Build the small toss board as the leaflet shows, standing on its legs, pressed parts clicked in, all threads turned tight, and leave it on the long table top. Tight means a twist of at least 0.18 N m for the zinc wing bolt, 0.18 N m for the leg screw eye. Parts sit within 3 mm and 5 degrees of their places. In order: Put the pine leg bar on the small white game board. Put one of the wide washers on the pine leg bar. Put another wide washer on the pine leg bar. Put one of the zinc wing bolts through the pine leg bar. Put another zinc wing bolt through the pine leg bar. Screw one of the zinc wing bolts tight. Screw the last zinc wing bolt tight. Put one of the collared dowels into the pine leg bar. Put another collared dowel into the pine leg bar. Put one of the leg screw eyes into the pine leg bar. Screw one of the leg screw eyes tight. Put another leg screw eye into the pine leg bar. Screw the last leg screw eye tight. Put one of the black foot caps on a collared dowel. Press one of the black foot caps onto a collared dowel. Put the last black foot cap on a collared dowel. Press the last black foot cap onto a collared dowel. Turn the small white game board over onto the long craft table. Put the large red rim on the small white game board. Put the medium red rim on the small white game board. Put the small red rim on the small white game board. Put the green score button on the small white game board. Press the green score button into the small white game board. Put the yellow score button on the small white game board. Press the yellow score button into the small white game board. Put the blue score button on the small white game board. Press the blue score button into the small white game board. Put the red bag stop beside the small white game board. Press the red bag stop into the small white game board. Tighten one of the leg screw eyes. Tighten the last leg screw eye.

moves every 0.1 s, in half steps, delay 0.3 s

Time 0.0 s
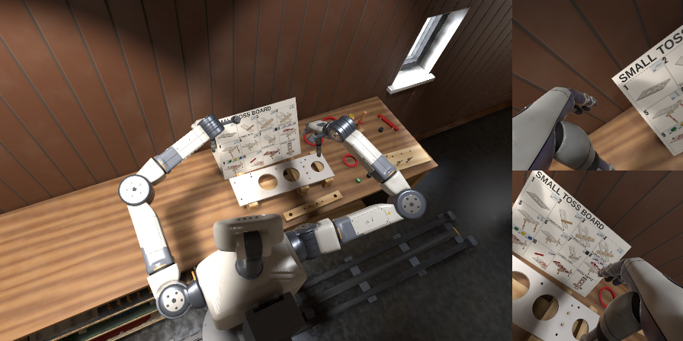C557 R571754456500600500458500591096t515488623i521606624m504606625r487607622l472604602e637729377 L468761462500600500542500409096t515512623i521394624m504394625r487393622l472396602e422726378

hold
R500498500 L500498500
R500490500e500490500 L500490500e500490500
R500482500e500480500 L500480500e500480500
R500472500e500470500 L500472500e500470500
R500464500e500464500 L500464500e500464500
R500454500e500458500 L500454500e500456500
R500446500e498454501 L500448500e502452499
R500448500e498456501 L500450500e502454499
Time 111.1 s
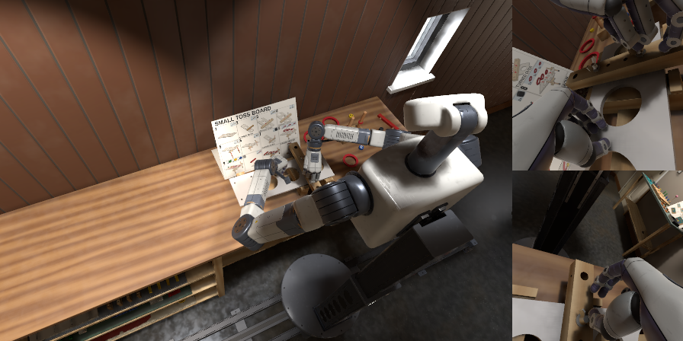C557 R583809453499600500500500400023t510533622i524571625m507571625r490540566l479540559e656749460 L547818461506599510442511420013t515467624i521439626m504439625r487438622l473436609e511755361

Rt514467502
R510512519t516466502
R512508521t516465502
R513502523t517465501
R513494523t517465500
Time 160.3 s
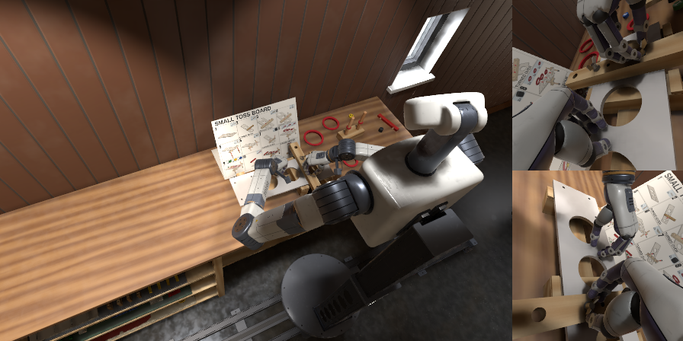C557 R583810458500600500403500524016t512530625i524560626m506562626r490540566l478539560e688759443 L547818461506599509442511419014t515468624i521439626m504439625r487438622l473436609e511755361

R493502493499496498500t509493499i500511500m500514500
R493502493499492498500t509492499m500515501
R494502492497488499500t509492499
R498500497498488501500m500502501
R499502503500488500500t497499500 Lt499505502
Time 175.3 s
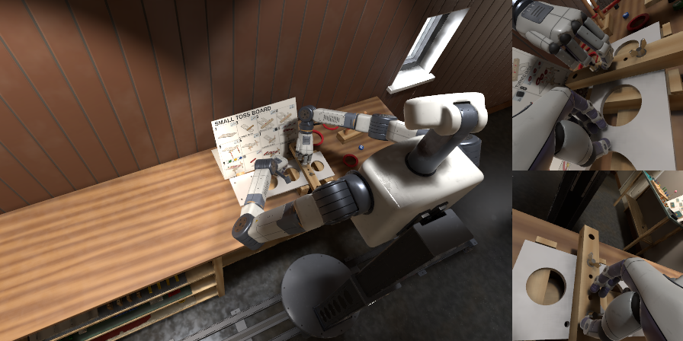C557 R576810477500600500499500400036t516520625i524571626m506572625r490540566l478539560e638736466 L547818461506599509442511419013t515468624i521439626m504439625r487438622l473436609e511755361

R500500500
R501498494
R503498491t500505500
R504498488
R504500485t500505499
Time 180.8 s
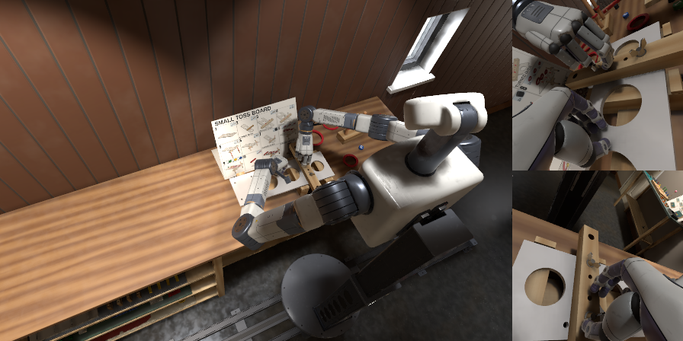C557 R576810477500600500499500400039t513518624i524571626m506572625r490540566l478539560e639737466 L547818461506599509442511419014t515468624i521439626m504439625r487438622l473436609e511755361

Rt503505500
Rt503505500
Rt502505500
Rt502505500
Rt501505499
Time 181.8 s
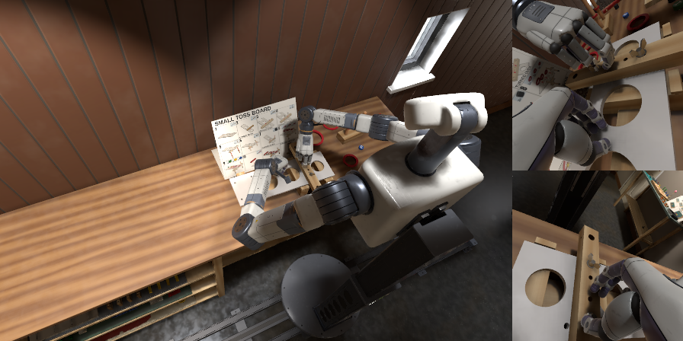C557 R576810477500600500499500400034t516522625i524571626m506572625r490540566l478539560e639737466 L547818461506599509442511419013t515467625i521439626m504439625r487438622l473436609e511755361

R498502504500498500500t499501500m500489501
R496502505t499500500i500494500m500493500
R496502508500496500500i500494500m500496500
R496502508500496500500t500512498i499494499m500495498l501500499
R496500508500496500500t502529491i498487495m500487494r500500497l501500498
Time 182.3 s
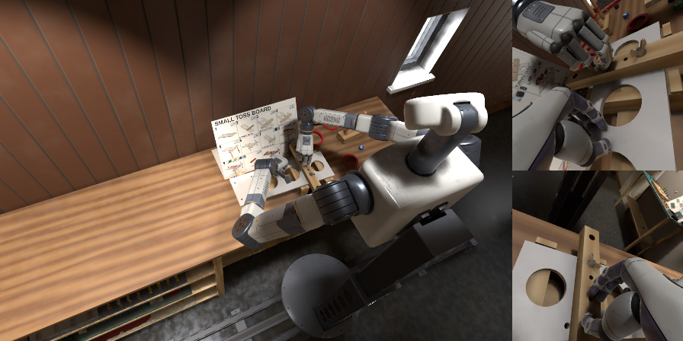C557 R576810477500600500500500400027t515522625i524566626m506563626r490540566l478539560e639737466 L547818461506599509442511419014t515468624i521439626m504439625r487438622l473436609e511755361

R496502508500494500500t500503500i500499500m501500500r500500501l501500500
R494502506t501512497i500495499m500496499r500500499l500500499
R495500503500496500500t503525489i499489496m499491496r500500498l500501498
R494500506500496500500t504536481i497481491m499483490l500500497 Lt499506501
R494500506499494498500t503527486i498489495m499490494r500500497l501500498
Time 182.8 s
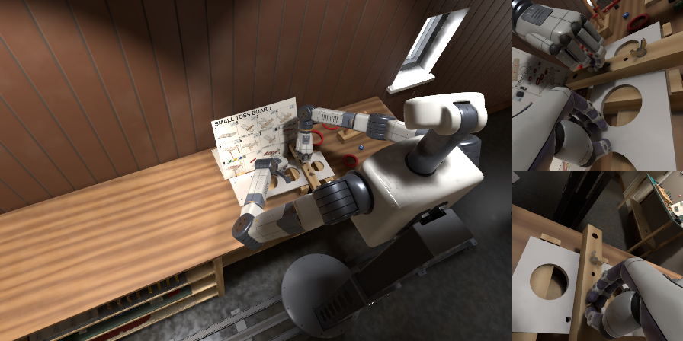C557 R576811479500600500504500400008t516533623i523557624m506556623r490540565l479539559e636735466 L547818461506599509442511419014t515468624i521439626m504439625r487438622l473436609e511755361

R494500506500494500500t498495503i501510503m502511504r500500502l500500502 Lt499505501
R493500507500502500500t497493504i500512503m504513505r500500502l500500502
R493502507500516500500t497492504i500511503m504514505 Lt499505502
R496504505500542500500t498494502i500504501m501503501r500500502l500500502
R498504501500576500500t500499500i500498500e591528519
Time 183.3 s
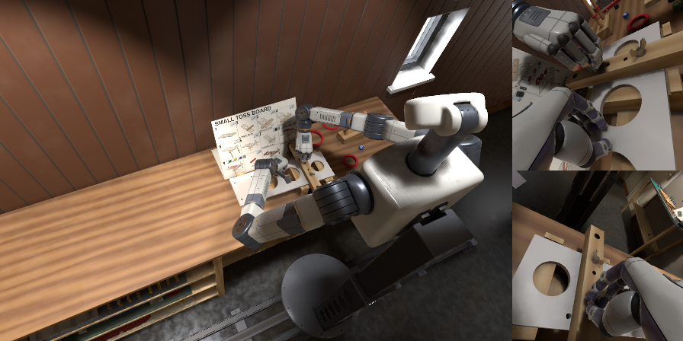C557 R576810480500600500508500400003t517538622i524556624m505555623r490540563l479539557e633734465 L547818461506599509442511419014t515468624i521439626m504439625r487438622l473436609e511755361

R500502500500600500500t501502499m499496499
R500502500500610500500
R498502501500612500500 Lt498507501
R496502501501610502500
R494500499501606502500
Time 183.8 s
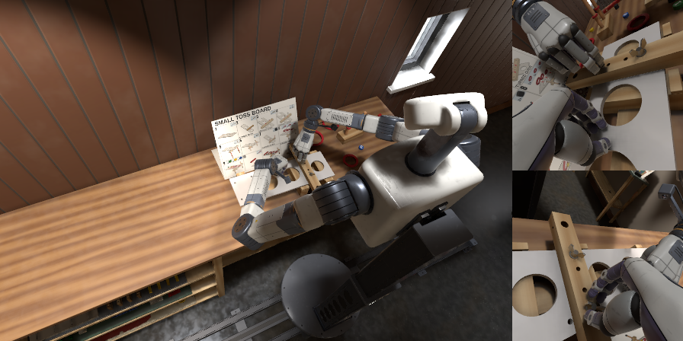C557 R575811480501600500452501412014t515532625i524561626m507561625r490540566l479539560e647739467 L547818461506599509442511419013t515467625i521439626m504439625r487438622l473436609e511755361

R496500501499600503500t500501500
R495500503499594503500e550534462
R495502503501594502500 Lt499506502
R495502503500596500500
R493502504500602500500t502503500m499497499
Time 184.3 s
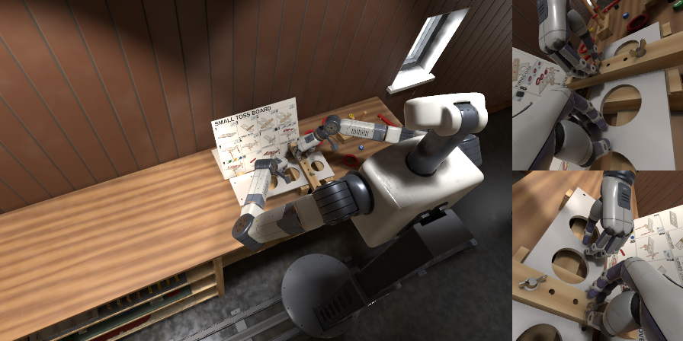C557 R574811479501600500401501487015t514532625i524561626m507562626r490540566l479539560e672747463 L547818461506599509442511419013t515468624i521439626m504439625r487438622l473436609e511755361

R494502506502608499500t504503499
R496502508502612499500t505504499m499496498
R496502508502614499500t506505499
R497502507501606497500m499495498
R499502506501592497500t508507499 Lt499507501
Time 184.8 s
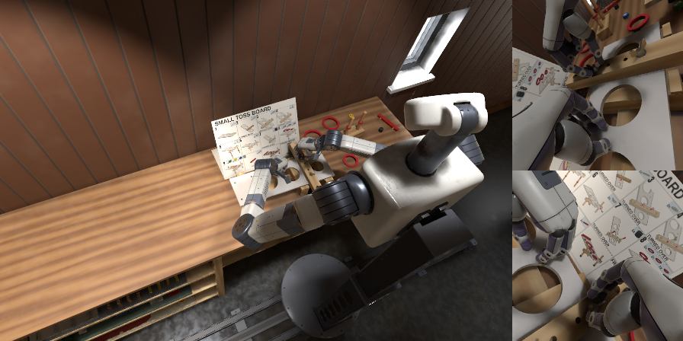C557 R573810479500600499427500568016t512530625i524561626m507563626r490540566l479539560e673761445 L547818461506599509442511419013t515467625i521439626m504439625r487438622l473436609e511755361

R501502504502562496500t510507498m499493497
R502502503502530496500t512508499
R502502503501510497500t513509498m498492496
Rt514509498m498491496
Rt515510498
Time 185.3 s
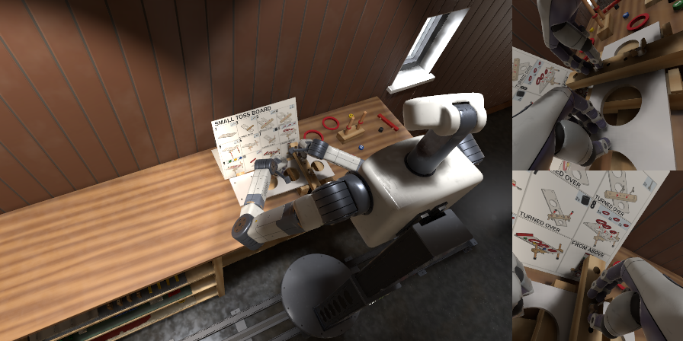C557 R572810480500600500491500600017t509530624i524561626m507564626r490540566l479539560e654769427 L547818461506599509442511419013t516467624i521439626m504439625r487438622l473436609e511755361

Rt515510498m498490496
Rt516511498m497489496
Rt517511497 Lt498507501
R499502503499494498500t517512497m498488495
R501502502499476498500e525498520
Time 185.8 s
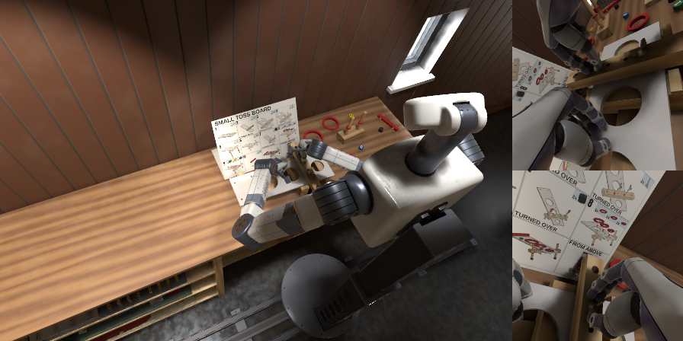C557 R573810480500600500493500600017t511530624i524561626m507564626r490540566l479539560e653768427 L547818461506599509442511419013t516467624i521439626m504439625r487438622l473436609e511755361

R500500500498452501500t517513497m499488495 Lt498507502
R498496501498432501500t516513496m499488495
R497486499500436500500
R496472501500456500500t511512496m499489495
R503452508498478501500t507501497i500509500m499501496
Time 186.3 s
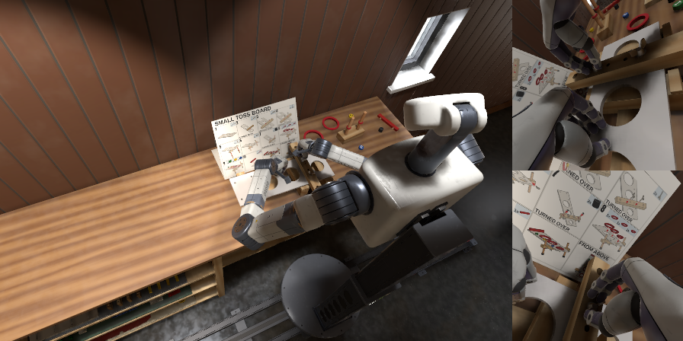C557 R573811480500600500469500595014t517532625i524561626m506561626r490540566l479539560e659768430 L547818461506599509442511419014t515468624i521439626m504439625r487438622l473436609e511756361

R519436521498488501500t504499497m499504497e529480536
R540430536500488500500t492488502m501512502
R558418551500486500500t488488503m501510504
R572426562497482499500m502507503
R580448570497478499500t494495500m501504501 Lt499507501
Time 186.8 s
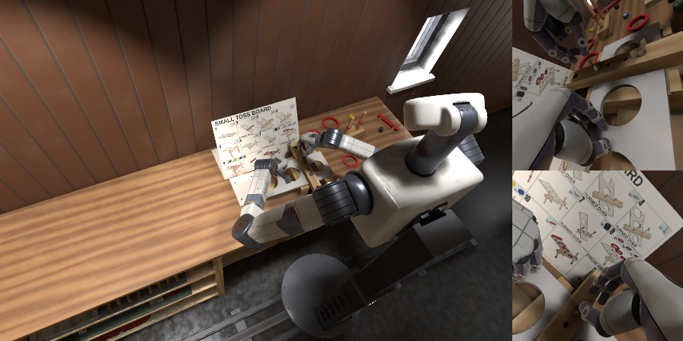C557 R576800482500600500442500581015t527534622i524569626m504561622r490540566l479539560e669764439 L547818461506599509442511419013t515467624i521439626m504439625r487438622l473436609e511755361

R587474577499476498500
R592490581500474500500t499499500
R597500582498472501500
R598502584498472501500
R598502584500474500500
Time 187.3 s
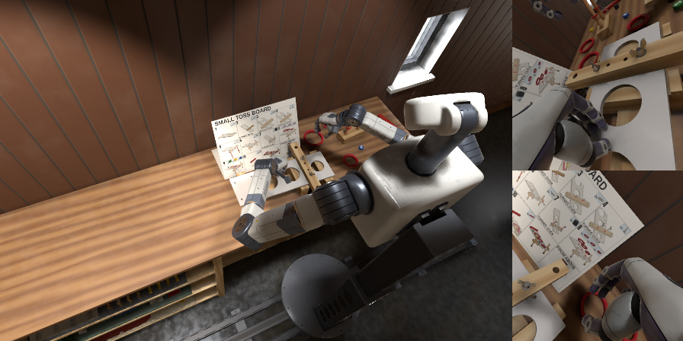C557 R596786499501600500428500569031t515523624i524570626m506570625r490540566l479539560e686755451 L547818461506599509442511419013t515468624i521439626m504439625r487438622l473436609e511755361

R596504583500474500500
R595512581500472500500 Lt499506502
R595520581500472500500
R581524569498478501500
R560522551500484500500
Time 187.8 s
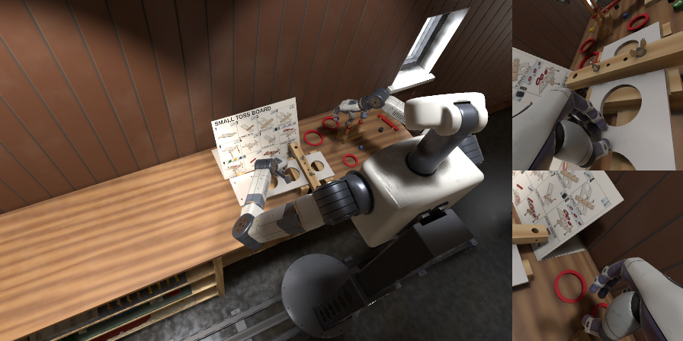C557 R622786519500600500413500549032t515523624i524570626m506570625r490540566l479539560e705741456 L547818461506599509442511419014t515468624i521439626m504439625r487438622l473436609e511755361

R534516530500488500500
R512508514
hold
hold
hold
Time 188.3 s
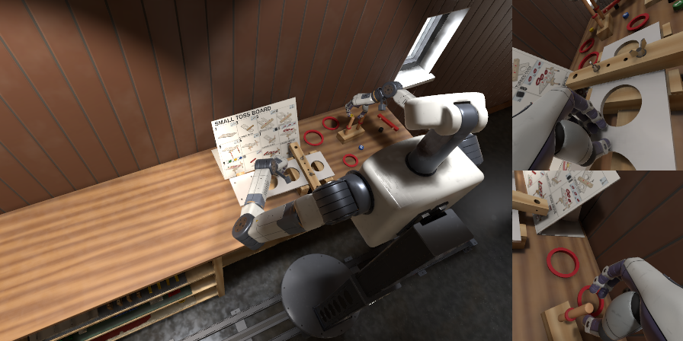C557 R638790532499600500406499535032t515523624i524570626m506570625r490540566l479539560e706736459 L547818461506599509442511419014t515468625i521439626m504439625r487438622l473436609e511755361

R498508504
R498516504
R498530504499500498500
R498544504
R498554504 Lt499507501
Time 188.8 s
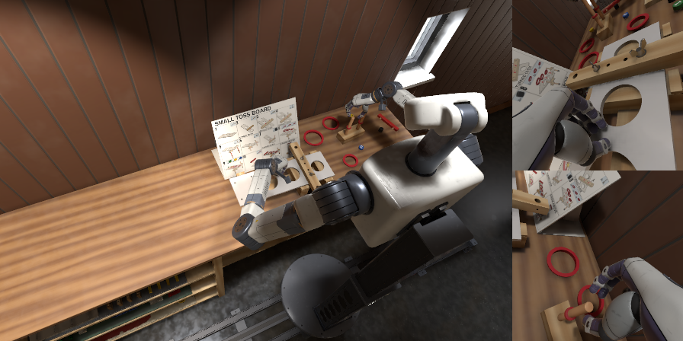C557 R638791532500600500406500535032t515523624i524570626m506570625r490540566l479539560e706737459 L547818461506599509442511419013t515467625i521439626m504439625r487438622l473436609e511755361

R499560503
R499558503
R499550503
R498534501
R497520502
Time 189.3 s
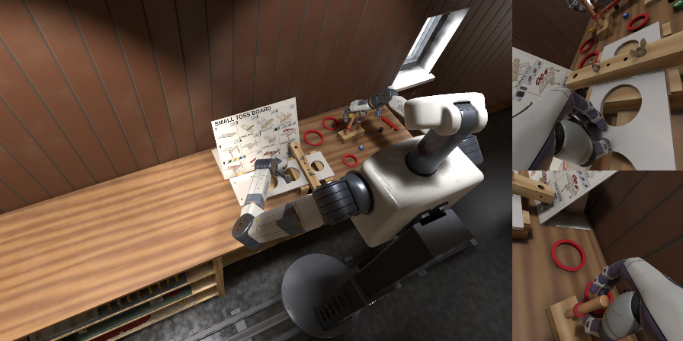C557 R638803533500600499406500535032t515523624i524570626m506570625r490540566l479539560e702740458 L547818461506599509442511419013t515468624i521439626m504439625r487438622l473436609e511755361

hold
hold
hold
Rt500505500i500494500m500496500
hold
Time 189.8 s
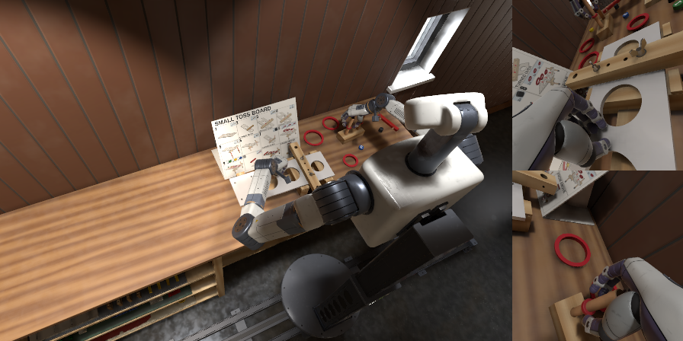C557 R638809533500600500406500535032t515523624i524570626m506570625r490540566l479539560e699743458 L547818461506599509442511419013t515468624i521439626m504439625r487438622l473436609e511755361

Rt500505500i500493500m500496500
Rt500505500i500493500m500495500
Rt500504500i500493500
R499502503t500504500i500493499m500495500
Rt500505500i500493499m500495500
Rt500505500i500494500m500495500
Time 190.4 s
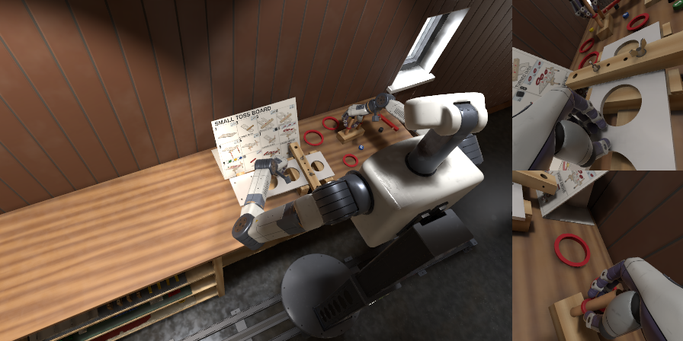C557 R638809533500600500406500535017t515530625i524561626m506564625r490540566l479539560e699743458 L547818461506599509442511419014t515468624i521439626m504439625r487438622l473436609e511755361

Rt499500500i499500500m500495500
Rt500504499i499498499m500499499
Rt501510497i498496498m500497498r500500499l500500499 Lt499506502
Rt501515495i498493497m500496497r500500497l501500497
Rt501511496i499494498m500496498
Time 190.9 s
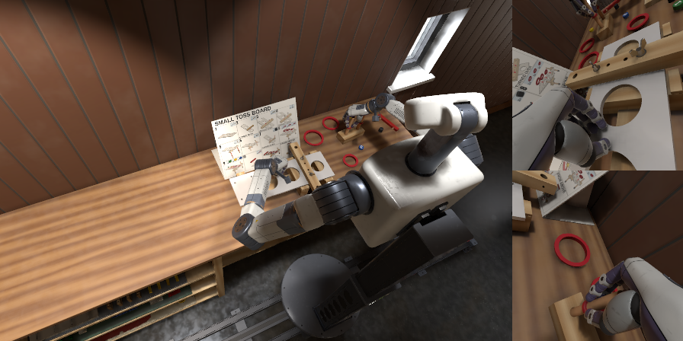C557 R638809533500600500406500535009t515532625i524555626m506558626r490540566l479539560e699743458 L547818461506599509442511419013t515468624i521439626m504439625r487438622l473436609e511755361

Rt501510497i499494498m499495498r500500497
Rr500500497l500500498
Rl500500498
Rm500495498r500500497l500500498
R498500501r500500497l500501498
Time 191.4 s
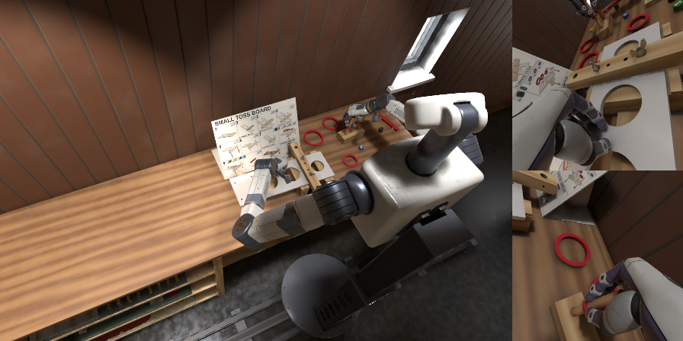C557 R638809533500600500406500535007t515535624i524554625m506559625r490540563l479539557e699743458 L547818461506599509442511419013t515467625i521439626m504439625r487438622l473436609e511755361

R499492503
R499482503r500501498l500501498
R498468504 Lt499507501
R494456502
R485452496r499501499l500501498
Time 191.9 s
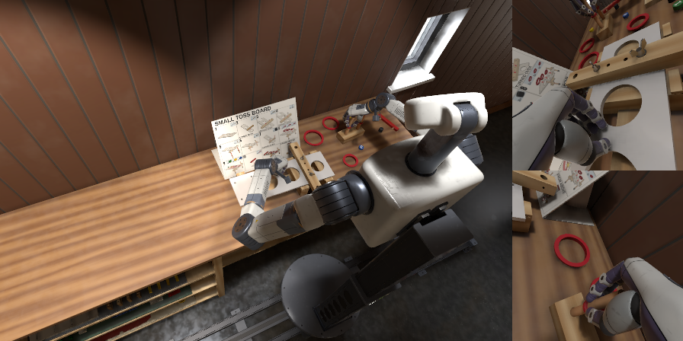C557 R638808533500600500406500535006t515535624i524554625m506559625r490540559l479540553e699743458 L547818461506599509442511419013t515467625i521439626m504439625r487438622l473436609e511755361

R468454488
R438464471500498500500
R414472461500496500500r500501499
R399478452
R394478452500496500500
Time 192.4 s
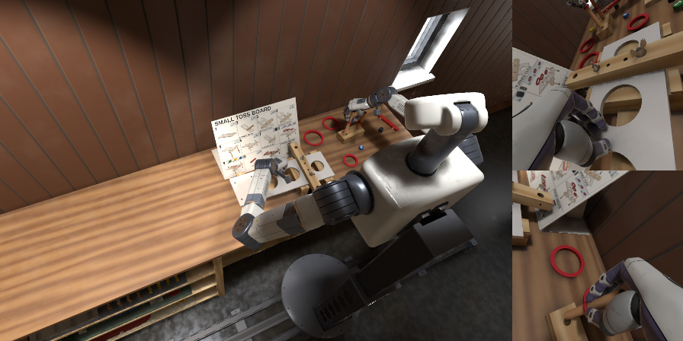C557 R634797531500600500406500535006t515535624i524554625m506559625r490542557l478542551e703740458 L547818461506599509442511419014t515468624i521439626m504439625r487438622l473436609e511755361

R395478450
R395478450498496501500
R396478451498496501500
R396478451500496500500
R395478450500496500500e437508513
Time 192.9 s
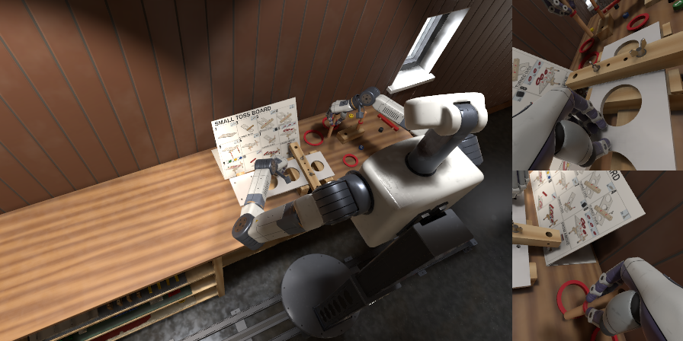C557 R609790518500600500405500532006t515535624i524554625m506559625r490542556l478542551e695743460 L547818461506599509442511419014t515468624i521439626m504439625r487438622l473436609e511755361

R396480451500496500500
R396478451500496500500
R403480454500496500500
R422484465 Lt498506501
R448490477
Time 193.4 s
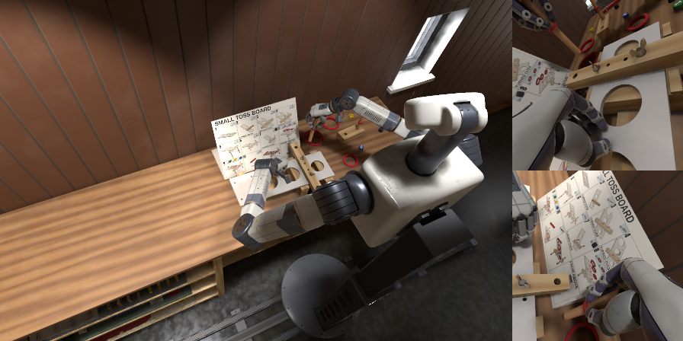C557 R582784505500600500404500528006t515535624i524554625m506559625r490542556l478542551e679746463 L547818461506599509442511419014t515468624i521439626m504439625r487438622l473436609e511755361

R475494490
R492500498
hold
hold
Lt499506502
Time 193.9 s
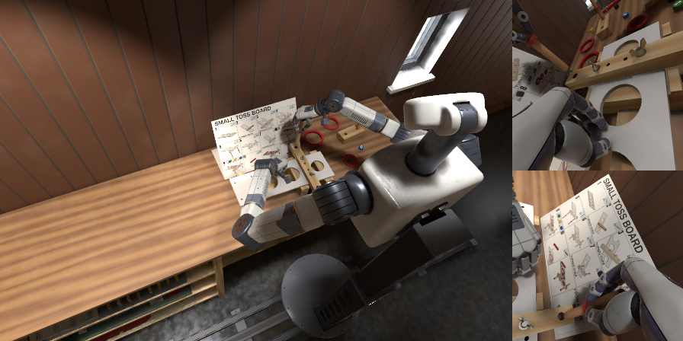C557 R568781498500600500404500527006t515535624i524554625m506559625r490542556l478542551e666746464 L547818461506599509442511419013t515467624i521439626m504439625r487438622l473436609e511755361

R497506502
R498510501
R499518498
R499528498501500502500
R498530497
R499524498
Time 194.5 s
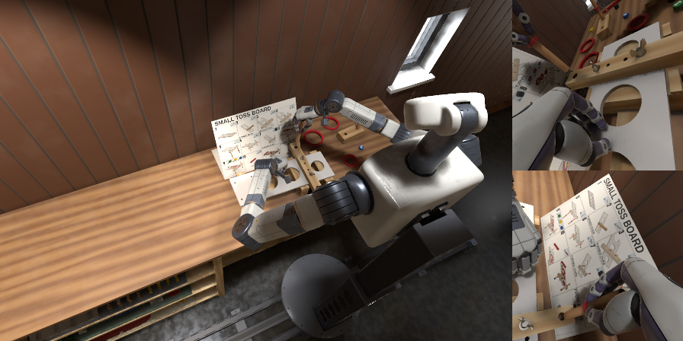C557 R568782498500600500404500527006t515535624i524554625m506559625r490542556l478542551e666747463 L547818461506599509442511419013t515467624i521439626m504439625r487438622l473436609e511755361

R497518499
R497514502
R497510502
R498506504
R499506503t500509497r500501500
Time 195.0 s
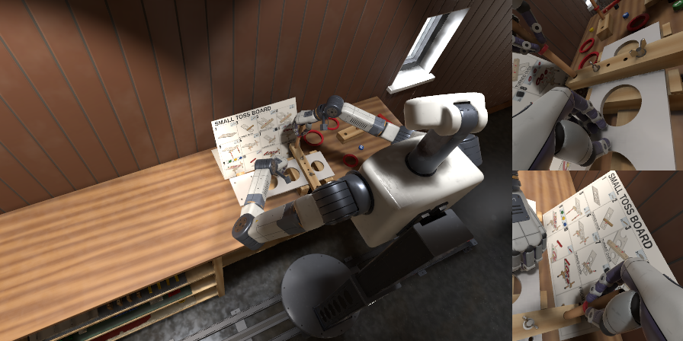C557 R568787497499600501404499527006t515535624i524554625m506559625r490542556l478542551e667749461 L547818461506599509442511419013t515467624i521439626m504439625r487438622l473436609e511755361

hold
hold
hold
hold
R497506502
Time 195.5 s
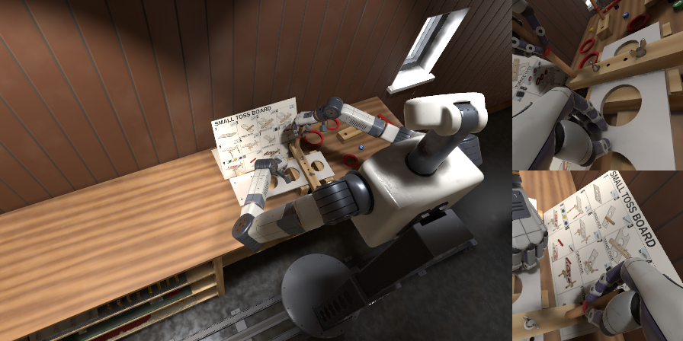C557 R568789496499600501404499527006t515535624i524553625m506559625r490543556l478542551e667749461 L547818461506599509442511419013t515467624i521439626m504439625r487438622l473436609e511755361

R497514502
R498528501
R499542503 Lt499507501
R499554503
R499560503502500499500
R498560501
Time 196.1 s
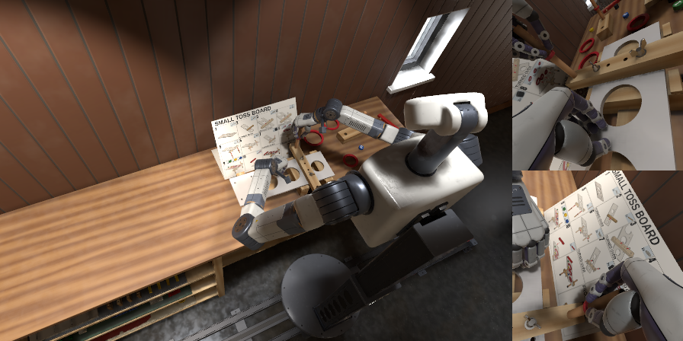C557 R568792496499600501404499527006t515535624i524553625m506559625r490543556l478542551e667750460 L547818461506599509442511419013t515467624i521439626m504439625r487438622l473436609e511755361

R498556501
R498546501
R498532501
R499518503
R499510503
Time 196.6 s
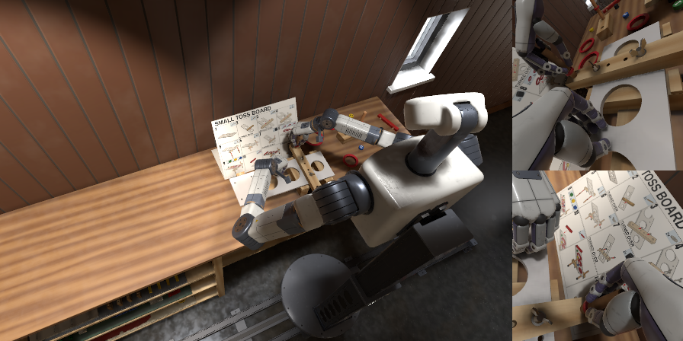C557 R568807496500600501404499527006t515535624i524553625m506559625r490543556l478542551e665753457 L547818461506599509442511419013t515468624i521439626m504439625r487438622l473436609e511755361

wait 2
Rt501505499i499498499m500497499 Lt499506502
Rt501500500i500501500m500499500
Rt500498500i500502500m500502500
Rt500496500i500504500m500505500
R498504504t500490500i501515500m500511500r500499502l500499501
Ri500517500m500510500r500500504l501498505
Rt500495500i500511500m500505500r500498506l500499504
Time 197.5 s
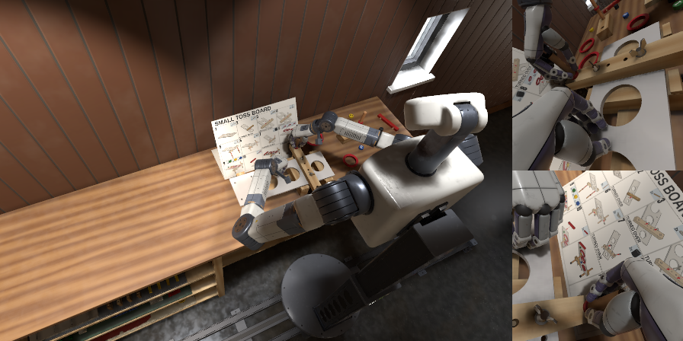C557 R568810496500600502404499527009t515533624i524555625m506560625r490543556l478542551e665754455 L547818461506599509442511419013t515467624i521439626m504439625r487438622l473436609e511755361

Ri499503500r500499503l501498504
Rr500500502l500499504
Rr500500502l501499504 Lt499507501
hold
Rr500500502
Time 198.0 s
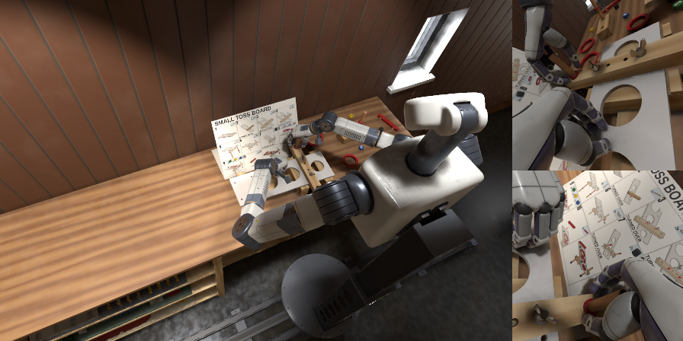C557 R568810497500600502404499527031t515524624i524570625m506570625r490541562l478540555e664754456 L547818461506599509442511419013t515467624i521439626m504439625r487438622l473436609e511755361

Rr500500502l500500501
hold
Rr500499501
Rr500499501
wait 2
R498494501
R498480501
R499460503
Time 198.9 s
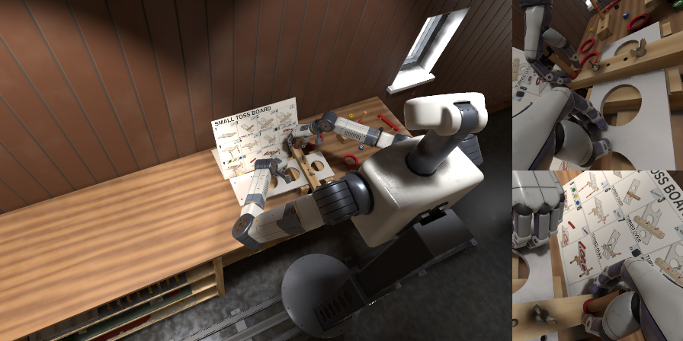C557 R568810497500600502404499527030t515524624i524570625m506570625r490540566l479539560e664754456 L547818461506599509442511419013t515468624i521439626m504439625r487438622l473436609e511755361

R498438504
R506424508 Lt499506502
R522420514498502501500
R548428528497506499500t500499500i500501500m500501500
R575434544499508498500
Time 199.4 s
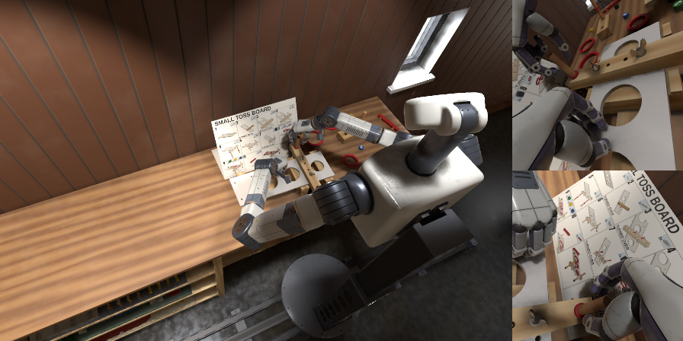C557 R568800497499600502404499527030t515524624i524570625m506570625r490540566l479539560e666753457 L547818461506599509442511419014t515468624i521439626m504439625r487438622l473436609e511755361

R596448554499510498500
R604466559497512499500
R609482563497512499500 Lt499507501
R611494563499512498500
R611500563500514500500
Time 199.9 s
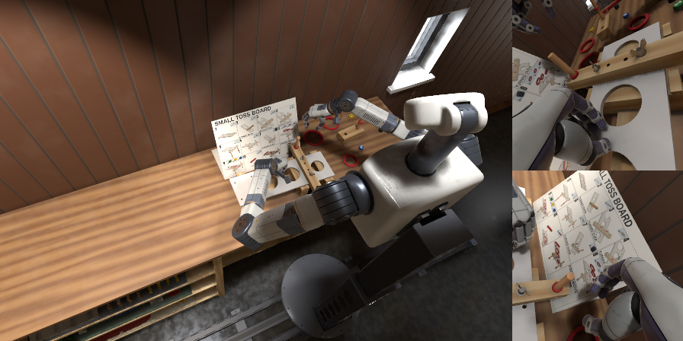C557 R585783506500600502406499533032t515524624i524571625m506571625r490540566l479539560e678747462 L547818461506599509442511419013t515467625i521439626m504439625r487438622l473436609e511755361

R613502562500514500500
R614502564499514498500
R612502565499512498500
R612506565499512498500
R610514561499512498500
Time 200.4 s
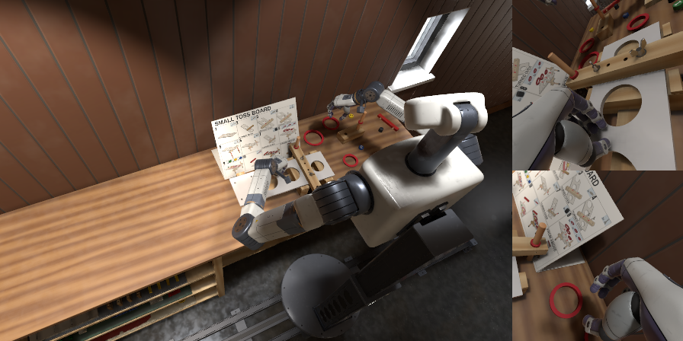C557 R615781521500600501410499544032t515523624i524571625m506571625r490540566l479539560e698741460 L547818461506599509442511419013t515468624i521439626m504439625r487438622l473436609e511755361

R609526560499514498500
R604540559500512500500
R588546550500510500500
R565540536500508500500e504496499
R537526523e502496503
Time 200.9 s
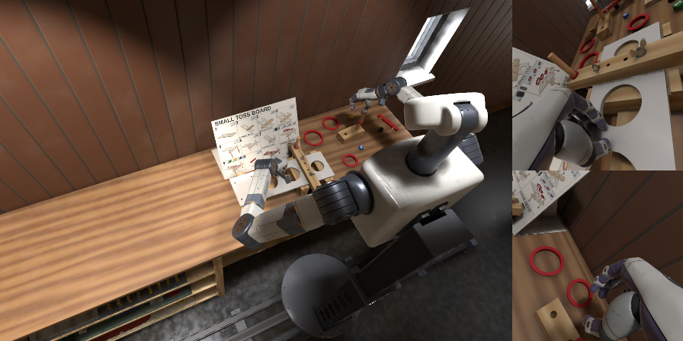C557 R643784536500600500416500554032t515523624i524571625m506571625r490540566l479539560e709735458 L547818461506599509442511419013t515468624i521439626m504439625r487438622l473436609e511755361

hold
R501504504499502498500
hold
hold
R497508502
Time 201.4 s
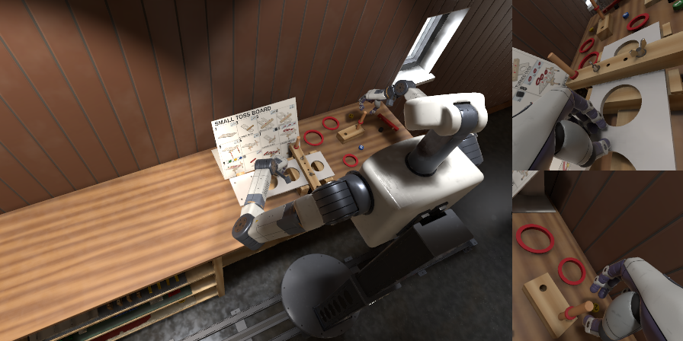C557 R656791542500600500418500558032t515523624i524571625m506571625r490540566l479539560e711734457 L547818461506599509442511419014t515468624i521439626m504439625r487438622l473436609e511755361

R497516502
R498530504
R498542504
R498554504
R498560504
